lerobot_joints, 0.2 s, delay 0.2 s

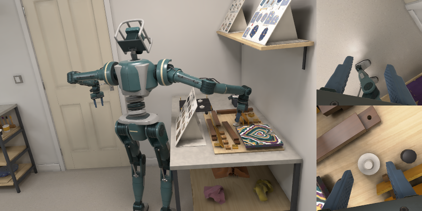R joints 119 116 -130 70 -87 84 -136, 151 -667 60, -2 24 -97, 100 6 0, 54. L joints 91 106 -115 104 -96 67 -126, 257 551 81, 0 -1 -100, 81 -58 0, 52. Torso joints 464. Base. Camera -1507 -819 770, 86 38 -33, 37 -92 -11
{"right_j1.pos": 119.1, "right_j2.pos": 116.0, "right_j3.pos": -129.6, "right_j4.pos": 69.8, "right_j5.pos": -87.4, "right_j6.pos": 83.8, "right_j7.pos": -136.3, "right_grip.pos": 49, "left_j1.pos": 91.4, "left_j2.pos": 106.0, "left_j3.pos": -115.2, "left_j4.pos": 104.3, "left_j5.pos": -96.0, "left_j6.pos": 67.1, "left_j7.pos": -125.9, "left_grip.pos": 47, "t1.pos": 464.0, "forward.pos": 0.0, "left.pos": 0.0, "turn_left.pos": 0.0}

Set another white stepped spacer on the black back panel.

{"right_j1.pos": 121.3, "right_j2.pos": 116.9, "right_j3.pos": -132.0, "right_j4.pos": 69.9, "right_j5.pos": -88.7, "right_j6.pos": 82.9, "right_j7.pos": -136.1, "right_grip.pos": 49, "left_j1.pos": 91.3, "left_j2.pos": 105.9, "left_j3.pos": -115.4, "left_j4.pos": 104.2, "left_j5.pos": -96.0, "left_j6.pos": 66.9, "left_j7.pos": -125.9, "left_grip.pos": 47, "t1.pos": 464.9, "forward.pos": 0.0, "left.pos": 0.0, "turn_left.pos": 0.0}
